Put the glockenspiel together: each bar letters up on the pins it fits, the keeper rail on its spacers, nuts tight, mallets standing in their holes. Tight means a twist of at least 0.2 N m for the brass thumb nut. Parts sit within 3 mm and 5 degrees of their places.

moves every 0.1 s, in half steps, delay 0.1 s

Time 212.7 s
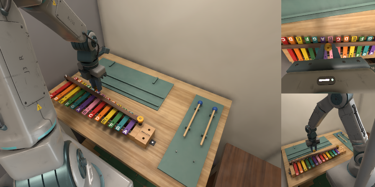C547 R448627380500600500584500446024e442505318

R393500568
R393500568
R395500569
R399500568
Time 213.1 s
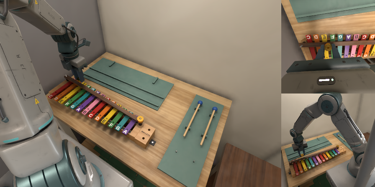C547 R424627395500600500584500446024e431511326

R412500559e451540531
R429502546
R451504531
R471506520
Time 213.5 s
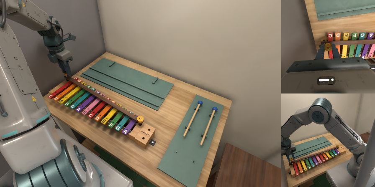C547 R406627406500600500585500447024e421520333

R489506509
R497506503
R501504499
R501502499
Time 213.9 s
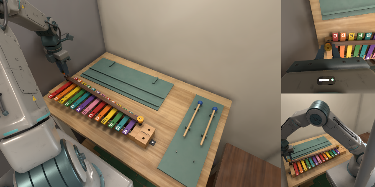C547 R404628408500600500584500447024e419522335

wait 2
R501502499
R501504499
R501506499
R501508499
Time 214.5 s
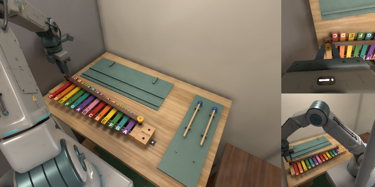C547 R404629408500600500585500447024e419522335

R501510499
R501514501
R500512500
R501508501
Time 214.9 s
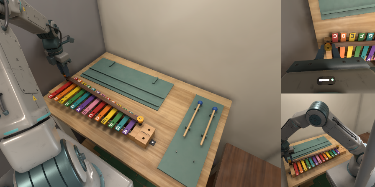C547 R404631407500600500585500447024e419523336

hold
hold
R501504501501516499500
R501502501501534499500
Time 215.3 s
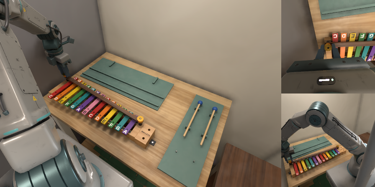C547 R404632407500600500584500446024e419523336

R501502501501554499500
R503502500500566500510
R501502501500546500509
R500502500500518497500
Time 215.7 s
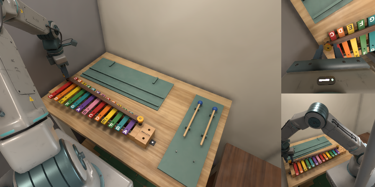C547 R404632407500600500557500418034e416524335

hold
R499498499500492500500
R500498500500454503500
R500500500499412501500
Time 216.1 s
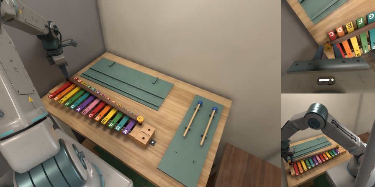C547 R404632407500600500559500419033e415525335

R499500499500390500500
R499500499500386500500
R500498500499388501500
R500498500499388501500e530496511
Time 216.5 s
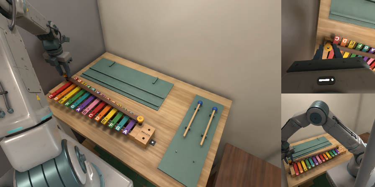C547 R404632407501600500599499486033e422523337

R500500500499388501500
R499500499500386500500
R500500500500386500500
R500500500499388501500
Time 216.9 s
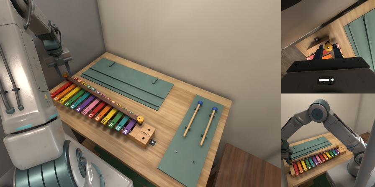C547 R404632407501600500577499564033e429522340

R501500499499388501500
R501500501499388501500
R500500500499388501500e529504510
R500500500500388503500
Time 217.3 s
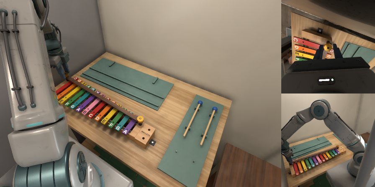C547 R404632407500600500504500600033e436523343

R499500499501386501500
R500498500500386500500
R500500500500388500500
R500500500499396501500
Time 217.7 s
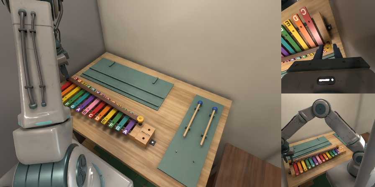C547 R404632407500600500428500569033e443524345

R501498499500434500500
R500498500500476500500
hold
R501502501500500500484
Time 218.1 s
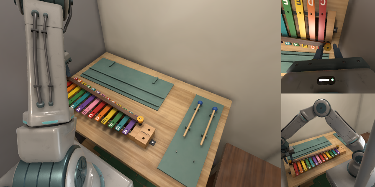C547 R404632407500600500407500536033e448525347

hold
hold
hold
R497500500501508501500
R499500499501548501500
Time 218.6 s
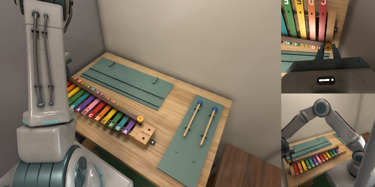C547 R404632407501600500407501536026e448526347

R499500499500590500500
R500500500500610500500
R500500500500612500500
R500500500501612499500e460492485
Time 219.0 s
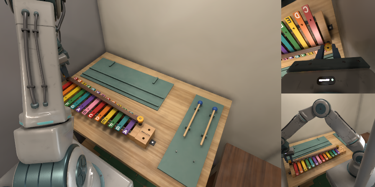C547 R404632407500600500439500579026e444524345

R500502500501614499500
R500502500501614499500
R500502500500612500500
R500502500500612500500
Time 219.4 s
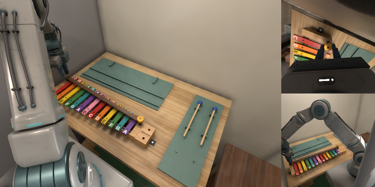C547 R404632407500600500518500598026e436523342

R500502500501612499500
R500502500501614499500
R500502500501614499500e458502487
R500502500500612497500
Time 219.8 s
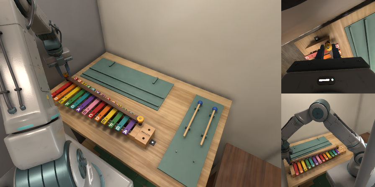C547 R404632407500600500585500553026e429522340

R500502500500612497500
R500502500501612499500
R500502500501614499500
R500502500501614499500
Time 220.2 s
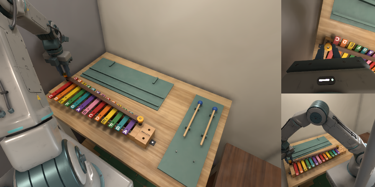C547 R404632407500600500596500472026e421523337

R500502500501604499510
R500502500500566500507
R500500500500518500500
R503498500500458500500
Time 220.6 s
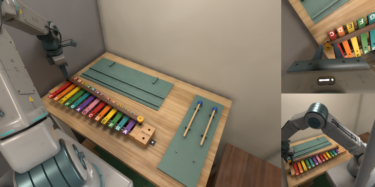C547 R404632407500600500556500417036e415524335

R501500499500410500500e522496509
R500500500500390500500
R500500500499386501500
R501498501499386501500
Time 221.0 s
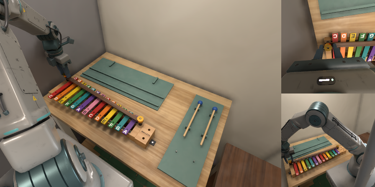C547 R404632407500600500590500456033e419523336

R501498501500388500500
R499498499500388500500
R499500499499386501500
R500500500499386501500
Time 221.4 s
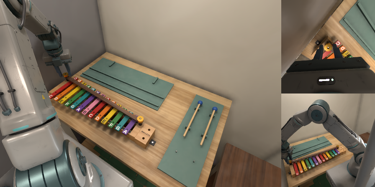C547 R404632407500600500593499537033e427522339

R501500501500388500500e528500511
R500500500500388500500
R499500499499388501500
R501500499499388501500
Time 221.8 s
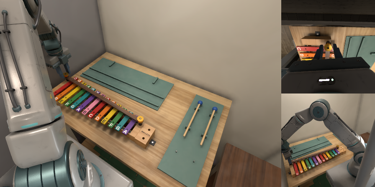C547 R404632407501600500534500594033e434522342

R500500500500388500500
R500500500500388500500
R500500500499386501500
R500500500499386501500e530508511
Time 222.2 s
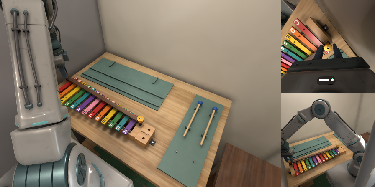C547 R404632407501600500453500589033e441524345

R500498500500396503500
R500498500501434501500
R503500500500476500500
hold
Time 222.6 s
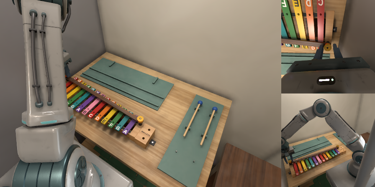C547 R404632407500600500407500538033e447525347

hold
R500500500500500500485
hold
hold
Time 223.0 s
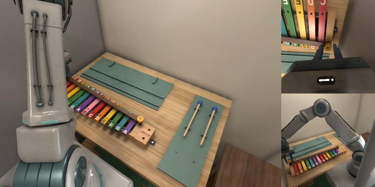C547 R404632407500600500407500536026e447525347

hold
R497500500500508500492
R499500499500546500500
R499500499500588500500
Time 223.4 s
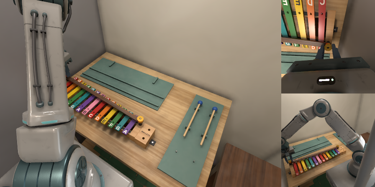C547 R404632407500600500409500542025e447525347

R499500499501610499504
R499500499501614499500
R499500499500614500500
R499500499500614500500
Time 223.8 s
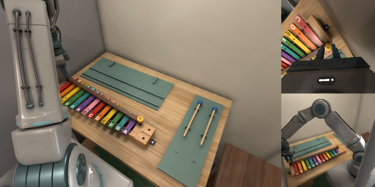C547 R404632407500600500466500594024e441523345

R499500499501614499500
R500500500501614499500
R500500500500614500500e460498485
R499500501500614500500
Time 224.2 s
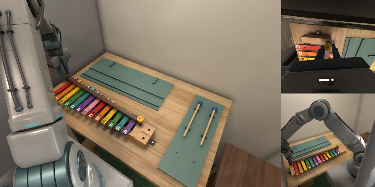C547 R404632407500600500547500588024e434522342

R499500501501612499500
R499502501501612499500
R499502501501614499500
R500502500501614499500
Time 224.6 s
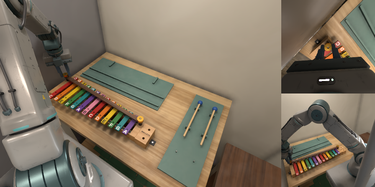C547 R404632407500600500597500524024e426522339

R500502500501612499500
R500502500501612499500
R500502500501612499500
R501502501501606499510
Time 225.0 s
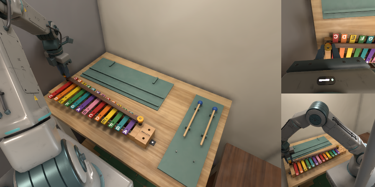C547 R404632407500600500583500444024e420523337

R501502501501568499509
hold
hold
R501498499500492500500
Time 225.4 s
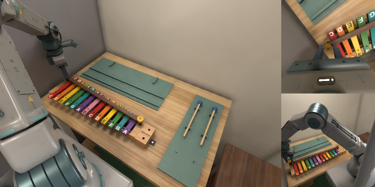C547 R404632407500600501554500416033e415524335

R500498500499454501500
R500500500499412501500e522496509
R500500500500390500500
R499500499500386500500
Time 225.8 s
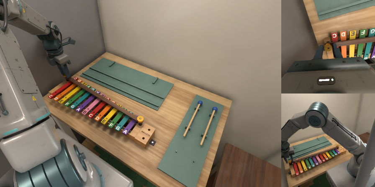C547 R404632407500600500584500446033e418524336

R500498500499386501500
R503498500499388501500
R500500500500388500500
R500500500500388500500
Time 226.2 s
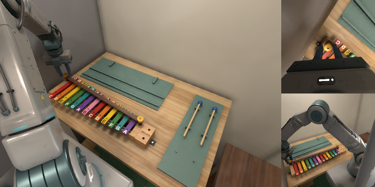C547 R404632407500600500596500527033e425523339

R500500500499386501500
R500498500499386501500
R500500500500388500500
R500500500500388500500e526502510
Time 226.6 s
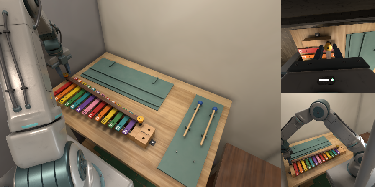C547 R404632407500600500544500590033e433523342

R501500499499388501500
R499498499499388501500
R500500500499388501500
R500500500500386500500
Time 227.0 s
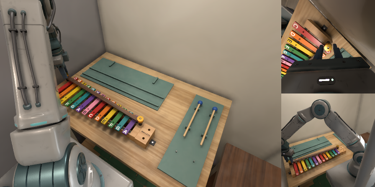C547 R404632407500600500463500593033e440523344

R500500500500386500500
R500500500499396501500
R500500500500434503500
hold
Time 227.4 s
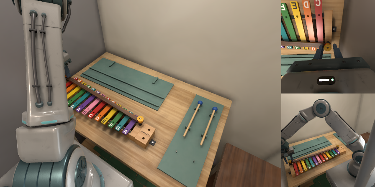C547 R404632407500600500408500540033e447525347

hold
R500500500500500500484
hold
hold
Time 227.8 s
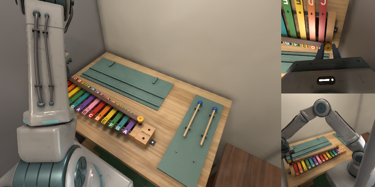C547 R404632407500600500407500536026e448526347

hold
R499500501500508500500
R499500501500548500500
R499500501500590500500e467490486
R500500500501610499500
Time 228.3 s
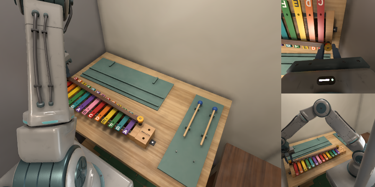C547 R404632407500600500413500548026e447525347

R500500500501614499500
R500500500500614500500
R500500500500614500500
R500500500501612499500
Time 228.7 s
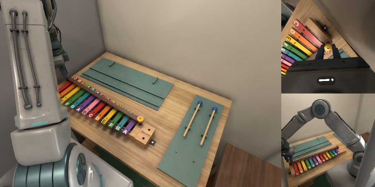C547 R404632407500600500476500597026e439523344

R500500500500612497500
R500500500500614500500
R500500500501614499500
R500500500501612499500
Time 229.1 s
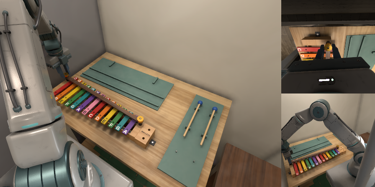C547 R404632407500600500556500583026e432522341

R500500500500612500500e461502487
R500500500501612499500
R500500500501614499500
R500500500500614500500
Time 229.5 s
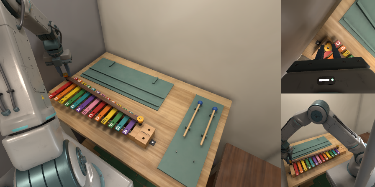C547 R404632407500600500599500514026e424523338

R500500500500612500500
R500500500501612499500
R500500500500606497510
R500500500499566499507
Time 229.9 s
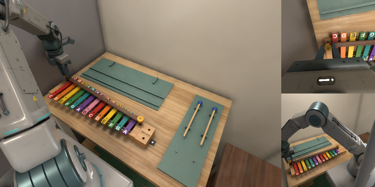C547 R404632407500600500576500436026e418524336

R501502499500516500500
R503500500500458500500
R501498499500412500500
R500500500500390500500
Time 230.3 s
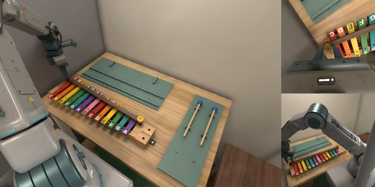C547 R404632407500600500565500424033e416524336

R500500500499386501500e530494511
R500500500499386501500
R500500500499388501500
R500498500500388500500
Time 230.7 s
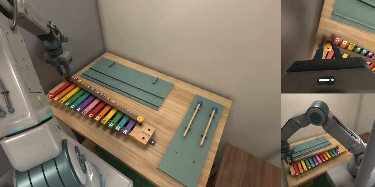C547 R404632407500600500600500496033e423523338

R500498500501386501500
R500500500499386501500
R501500499499388501500
R500500500499388501500
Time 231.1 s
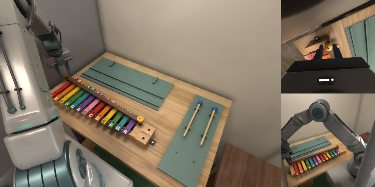C547 R404632407500600500569500572033e431522341

R500498500500388500500e528502511
R500500500500388500500
R499500499499388501500
R500500500499388501500
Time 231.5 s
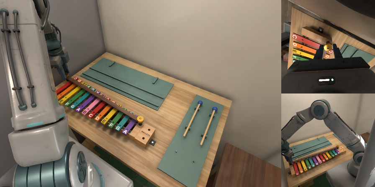C547 R404632407501600500493500600033e438523343

R501500501500386500500
R500500500500386500500
R500500500499396501500
R500500500500434503500e517504505
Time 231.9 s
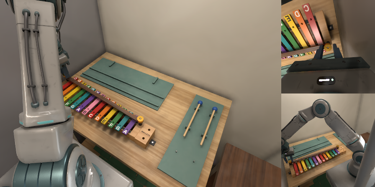C547 R404632407501600500421501561033e445525347

hold
R499498499500496500500
hold
hold
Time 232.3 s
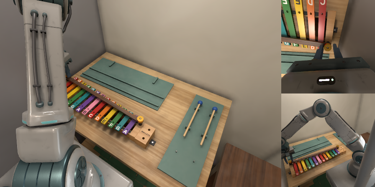C547 R404632407500600500407500536033e447525347

R501500499500502500485
hold
hold
hold
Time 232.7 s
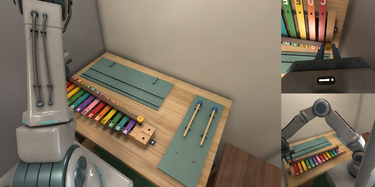C547 R404632407500600500407500536025e447525347

R499500501500508500492
R499500501500546500500
R499500499500588500500
R499500499501608499500
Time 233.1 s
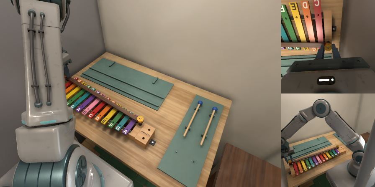C547 R404632407500600500417500556025e446525347

R499500499501614499504
R499500499501614499500
R499500499501614499500
R499500499500614500500
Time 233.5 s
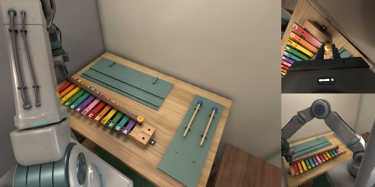C547 R404632407500600500486500599024e440523344

R497502500500614500500
R499502501500614500500
R499502501501612499500e460500485
R499502501501612499500
